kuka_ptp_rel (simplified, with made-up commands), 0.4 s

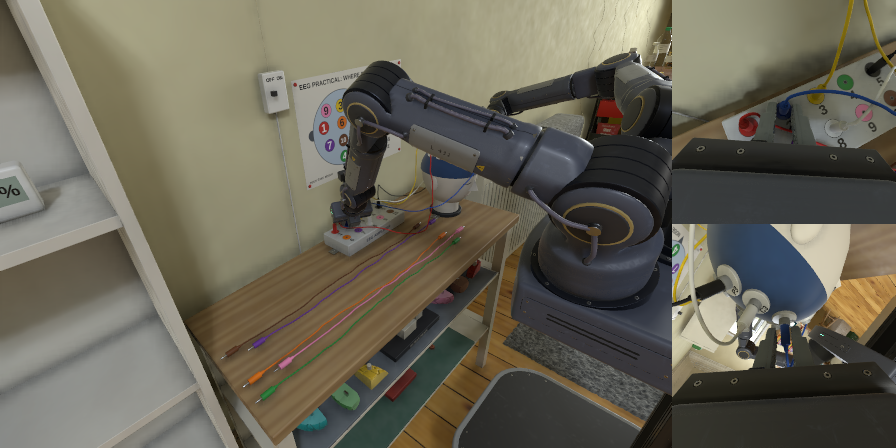R joints 62 67 58 65 -5 91 -153, 485 -303 227, -10 95 -31, -70 -29 -65, 18. L joints 6 69 6 79 -17 -4 -24, 672 94 59, 58 -33 -74, -50 -87 0, 18. Torso joints 554. Base. Camera -1 703 577, 66 -56 -50, -68 -73 -9

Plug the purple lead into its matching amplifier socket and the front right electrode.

R: PTP_REL {A1 0.18, A2 -0.30, A3 0.11, A4 -1.28, A5 0.14, A6 1.58, A7 -0.04}
L: PTP_REL {A1 -0.13, A2 -1.56, A3 -0.19, A4 1.79, A5 0.16, A6 -0.28, A7 0.12}
